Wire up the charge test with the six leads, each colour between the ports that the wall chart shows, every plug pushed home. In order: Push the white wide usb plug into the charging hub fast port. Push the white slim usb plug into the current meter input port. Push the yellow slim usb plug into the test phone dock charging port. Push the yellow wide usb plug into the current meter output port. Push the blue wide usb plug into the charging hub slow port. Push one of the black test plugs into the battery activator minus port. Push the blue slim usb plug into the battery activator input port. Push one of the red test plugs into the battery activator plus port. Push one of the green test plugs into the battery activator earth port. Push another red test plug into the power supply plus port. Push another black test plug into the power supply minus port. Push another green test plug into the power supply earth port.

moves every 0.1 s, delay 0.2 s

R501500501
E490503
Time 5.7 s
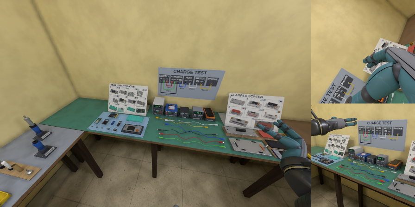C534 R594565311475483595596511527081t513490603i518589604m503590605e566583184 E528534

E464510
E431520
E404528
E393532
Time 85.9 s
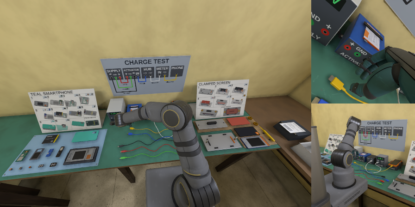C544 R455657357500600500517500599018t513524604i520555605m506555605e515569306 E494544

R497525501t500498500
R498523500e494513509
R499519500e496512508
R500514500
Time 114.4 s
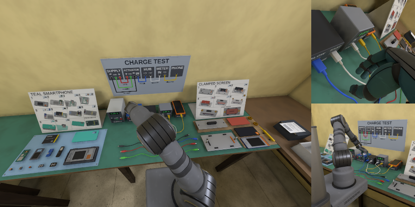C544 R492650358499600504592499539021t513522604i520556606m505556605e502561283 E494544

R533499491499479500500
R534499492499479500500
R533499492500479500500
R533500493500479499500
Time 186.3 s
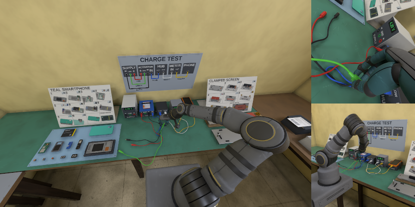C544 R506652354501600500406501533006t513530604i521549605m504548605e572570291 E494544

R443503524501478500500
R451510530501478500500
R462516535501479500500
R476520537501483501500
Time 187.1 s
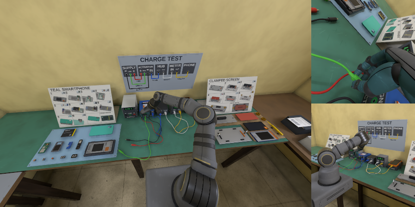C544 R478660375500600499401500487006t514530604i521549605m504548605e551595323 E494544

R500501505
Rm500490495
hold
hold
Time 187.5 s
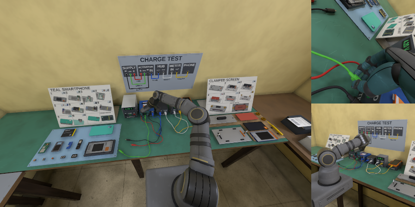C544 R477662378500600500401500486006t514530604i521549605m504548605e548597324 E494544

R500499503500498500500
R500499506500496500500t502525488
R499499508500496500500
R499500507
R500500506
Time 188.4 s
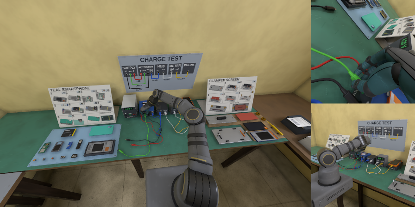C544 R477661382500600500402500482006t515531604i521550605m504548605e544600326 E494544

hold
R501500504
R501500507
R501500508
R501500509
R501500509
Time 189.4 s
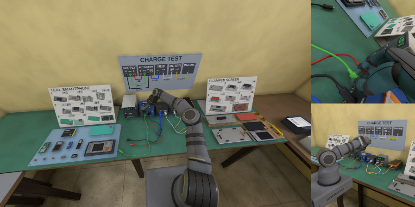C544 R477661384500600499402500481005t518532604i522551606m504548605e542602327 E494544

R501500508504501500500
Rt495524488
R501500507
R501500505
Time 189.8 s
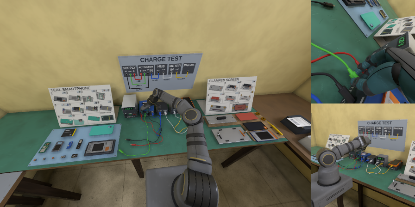C544 R477661385500600503402500481005t518532603i522551606m504548605e543601327 E494544

R501500503t495524488m500493497
R501500501
R500500499
hold
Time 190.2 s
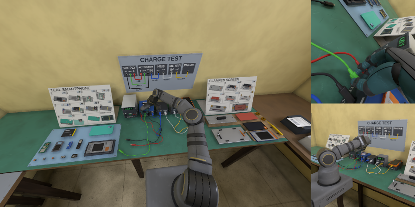C544 R477661384500600504402500481005t517532603i521551606m504548605e544601326 E494544

hold
Rt499523489
Rt498524488
Rt497524488m500493497
Rt497519492i498490497m500495498
Rt499506498i499496499m500498499
Rt500499500i500501500m500501500
Rt500499500i500501500
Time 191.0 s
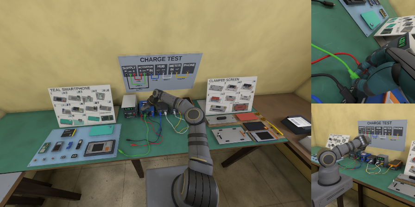C544 R477661383500600504402500482006t516531604i521551606m503549606e545600325 E494544

Rt500499500i500502500m500502500
Rt499499499i500503499m500504500
Rt499497499i500504499m500506500
Ri500503500m500507501
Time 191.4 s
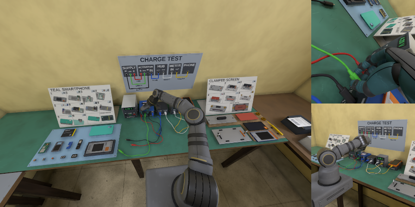C544 R477661383500600504402500482010t517529604i521553606m504549605e545600325 E494544

Rm499507501
Rm499507501
Rm499507501
R500501500m499507502
hold
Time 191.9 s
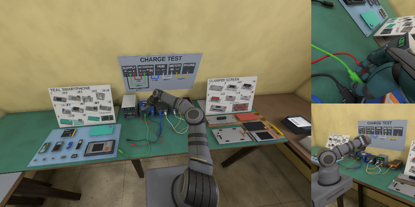C544 R477661383499600504402500482015t516526603i521556606m503552604e545600325 E494544

R500502498499504500500m500506503
R499502497497507500500
R499503497497507499500
hold
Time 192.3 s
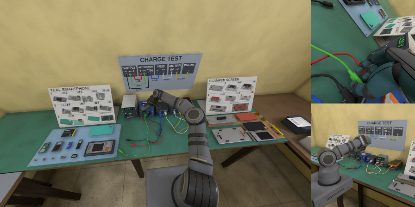C544 R477661383499600504401500485017t516526603i521556606m503555605e546599325 E494544

hold
hold
hold
R499503500499501499500t497501501i499493499m502497500
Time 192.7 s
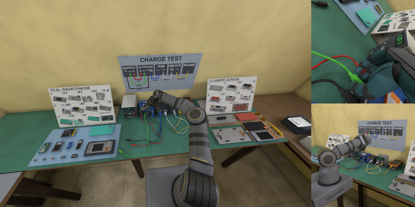C544 R477661383499600502401500490017t516526603i521556606m503554605e547599325 E494544

R499503500498503499500m502496500
Ri499493500m502495500
Rt499502501i499495500m501496500
Rt499498500i500495500m500496500
Rt500501500i500499500m500501500
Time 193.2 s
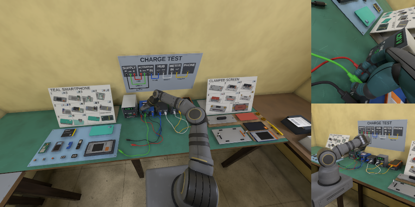C544 R476661383500600501400500492010t513527604i520549605m505549605e546599325 E494544

Rt501511496i499496498m500497498
Rt502522492i498492496m500493496
Rt503528487i497488494m499489494
Rt503526489
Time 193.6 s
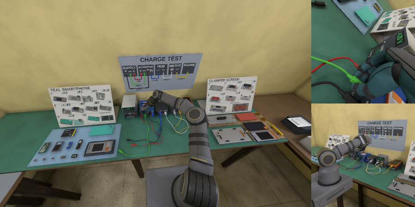C544 R476662383500600500400500492008t513527604i520547605m505548604e546599325 E494544

Ri497487495m499489495
Rt503525489
hold
Rm499489494
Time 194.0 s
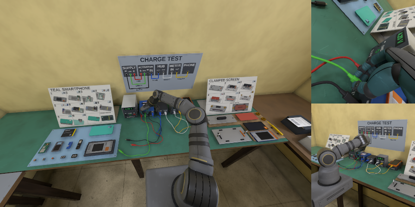C544 R476662383500600500400500492005t513529604i519547605m505547604e546599325 E494544

hold
Rt505525488
hold
hold
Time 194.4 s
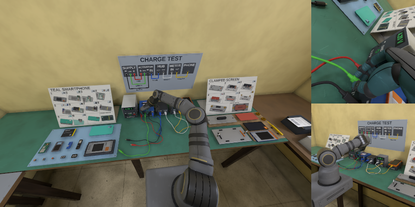C544 R476662383500600500400500492005t513529604i519547605m504547604e546599325 E494544

Ri498487494
Rt504524489
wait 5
R502501503500498500500
R503501505500497500500
R504501506
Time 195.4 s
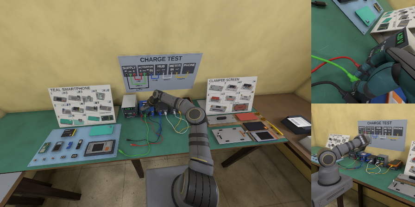C544 R476662383500600500400500492005t513529604i519547605m504547604e546599325 E494544

R503501507500499500500
R503501508
R503501509
R503501508502501500500
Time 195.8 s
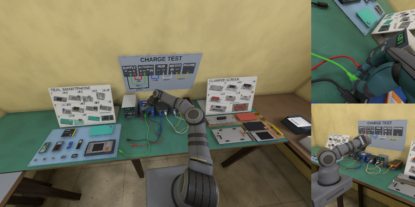C544 R477661384500600500401500488005t515530604i520548605m504547604e545601326 E494544

R503501508503501500500
R503501508504501500500t500524489
R503501508504502500500t498524489
R502501508t497524489
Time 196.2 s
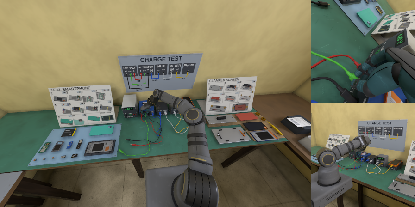C544 R477661384499600501401500488005t516530604i520548605m504547604e545600326 E494544

Rt496524488m500492496
R502501506m500493496
R502501503
R502501501e501494499
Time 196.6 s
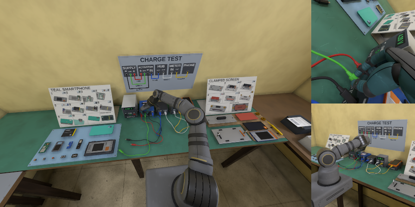C544 R476661384500600504401500488005t516530604i520548605m504547604e546600326 E494544

R501501500
R501501500
Rt502523489
hold
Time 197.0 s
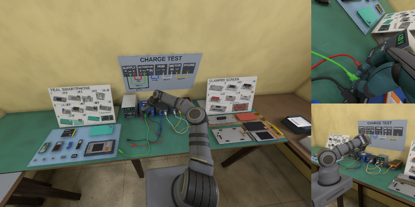C544 R477661383499600504401500489005t514531603i520548606m504548604e547598325 E494544

hold
Rt500512495i499493497m500496498
Rt499500500i500500501m500499500
R500501501t499499500i500501500m500501500
Rt500499500i500501500m500502500
Rt500499499i500502499m500503500
Rt500498499i500503499m500504500
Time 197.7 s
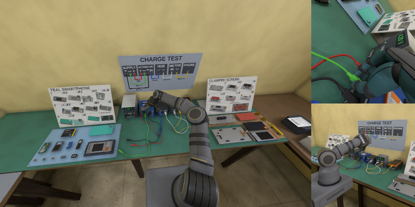C544 R477661383499600505401500489008t514528604i520549606m504548604e547598325 E494544

Rm499505501
Ri500502500m499505501
R500500500m499506501
R500499500
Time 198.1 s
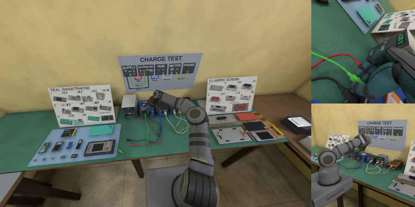C544 R477662383499600505401500489012t514527603i520552605m504549604e547598325 E494544

R500498500m499506502
Rm499506502
hold
hold
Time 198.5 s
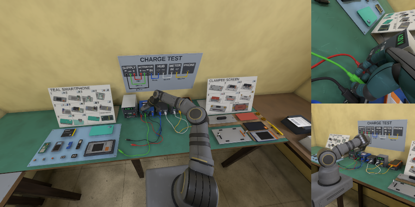C544 R477661383499600504401500489014t514526603i520553605m503552604e547597324 E494544

R500502499502499505500
R500503497503499509500
R501503497503500508500
R500502498501500504500m500504501
R500501499m501503501
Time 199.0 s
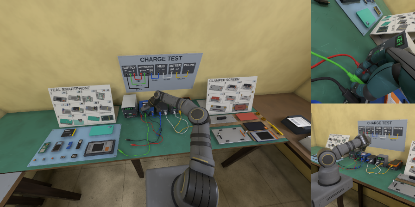C544 R477662383492599507401493489014t514526603i520553605m503553604e551599324 E494544

hold
hold
Rt499501502i500495500m502498501
Rm502497501
Ri500495500
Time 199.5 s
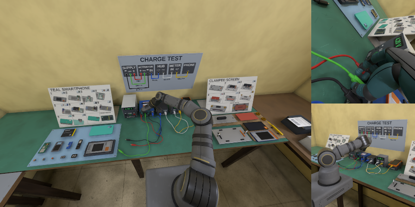C544 R477662382490599508401491489015t514526603i520553605m503554605e552599323 E494544

Rt499499500i500494500m501495500
Ri500499500m500495500
Rm500495500
Rm500495500
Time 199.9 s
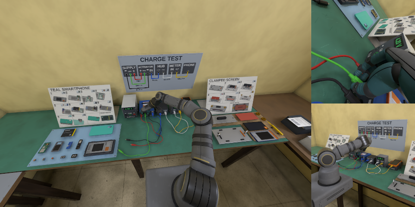C544 R477662382490599508401491488011t513526605i520548606m505550605e552599324 E494544

Rt501507499i499495499m500498499
Rt502517495i498490497m499493496
Rt503525490i497486494m499489493
Rt503526489i497485494m499488493
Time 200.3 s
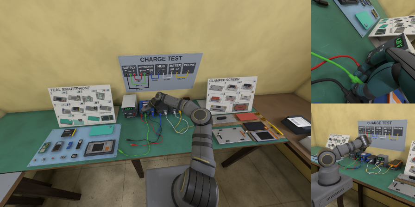C544 R477662382491599507401491488008t513527604i520547606m505547606e552599324 E494544

Rt503526489m499487493
Ri496485494
hold
hold
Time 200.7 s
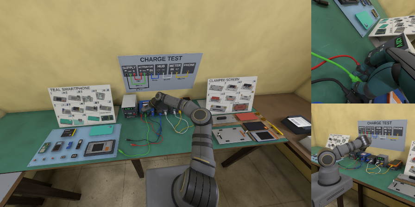C544 R477662382491599507401492488005t512528604i523544606m502547605e552599324 E494544

hold
Rt506525489m503487493
hold
Rt507525489
hold
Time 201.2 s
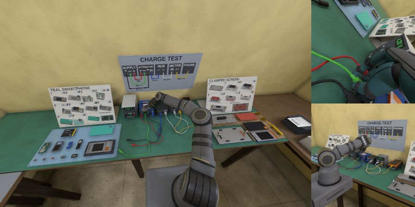C544 R477662382491599507401492488005t512528604i522544606m501546605e552599324 E494544

hold
Ri494486493
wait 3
R501499503498500500500
R501498505496500500500
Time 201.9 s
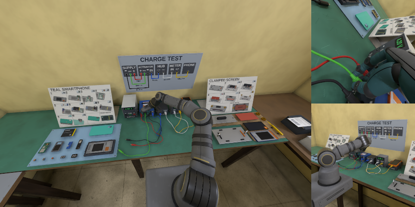C544 R477662382491599507401492488005t513528604i523545606m501546605e552599324 E494544

R502498507
R503498508
R503499509500501500500
R503499509
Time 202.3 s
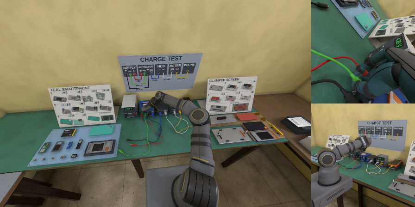C544 R476662383491600503401491488005t514528604i523545606m501546605e550601325 E494544

R503499509t503525489
Rt502525489
R503499506t501525489
R502499504t500525489m502492496
